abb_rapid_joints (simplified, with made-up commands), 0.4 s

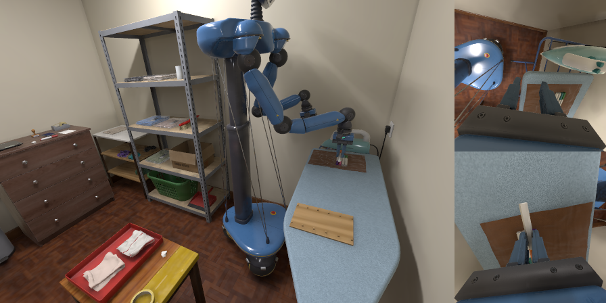R joints -27 21 81 0 -103 -64, 509 6 953, 0 -1 -100, -100 -2 0, 13. L joints 13 -28 142 4 -99 -102, 306 255 1012, 27 0 -96, 96 0 27, 40. Torso joints 805. Base. Camera 535 -1164 1476, -50 76 -41, 85 52 -8
T_ROB_R: MoveAbsJ [-27.5,21.2,81.4,-0.3,-102.8,-63.8], v10, fine, tool0;
T_ROB_R: g_MoveTo 13.2;
T_ROB_L: MoveAbsJ [13.2,-27.6,142.0,3.6,-98.7,-102.1], v10, fine, tool0;
T_ROB_L: g_MoveTo 40.1;
Set_torso [804.6];
Set_base [0.0,0.0,0.0];

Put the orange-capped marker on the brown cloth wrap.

T_ROB_R: MoveAbsJ [-33.3,28.3,66.5,-0.1,-94.8,-58.0], v200, fine, tool0;
T_ROB_R: g_MoveTo 8.7;
T_ROB_L: MoveAbsJ [13.1,-27.7,142.0,3.6,-98.7,-102.0], v10, fine, tool0;
